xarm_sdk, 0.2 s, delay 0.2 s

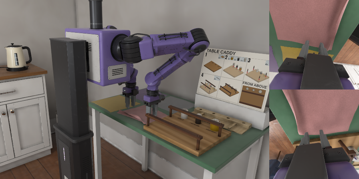R 304 -153 41, 0 0 -100, 100 -1 0, 38. L 316 46 40, -1 0 -100, -100 1 1, 36. Base. Camera -597 -981 567, 65 70 -29, 74 -68 1
right.set_servo_cartesian([303.7, -153.2, 41.3, 179.9, 0.0, 89.4])
right.set_gripper_position(345)
left.set_servo_cartesian([316.4, 46.5, 40.4, 179.7, 0.2, -90.8])
left.set_gripper_position(327)
base.move(0.0, 0.0, 0.0)

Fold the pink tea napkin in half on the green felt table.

right.set_servo_cartesian([317.9, -154.5, 23.2, 179.9, 0.0, 89.3])
right.set_gripper_position(318)
left.set_servo_cartesian([332.5, 45.4, 22.4, 179.9, 0.2, -90.7])
